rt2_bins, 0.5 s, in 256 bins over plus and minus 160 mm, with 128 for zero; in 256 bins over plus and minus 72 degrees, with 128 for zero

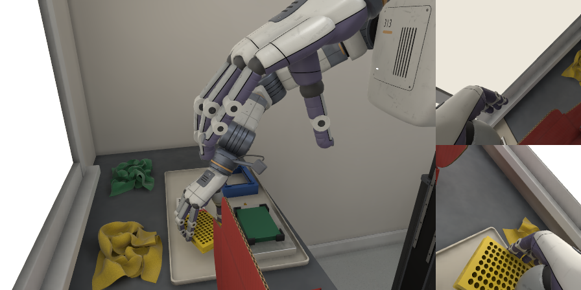R 547 68 74, 0 0 -100, 83 56 0, 77, tips 15 4 126, 21 96 127, 4 95 126, -13 96 122, -28 95 107. L 470 381 421, 0 0 -100, -100 0 0, 96, tips 15 12 123, 21 -106 124, 4 -106 125, -12 -107 122, -28 -104 102. Base. Camera 524 668 535, -2 -92 -39, -100 2 -1

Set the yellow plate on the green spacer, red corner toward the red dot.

0 101 114 128 128 128 198 90 128 128 128 128 128 128 128 128 128 128 128 128 128 128 128 128 128 128 128 128 128 0 128 128 128 128 128 128 128 128 128 128 128 128 128 128 128 128 128 128
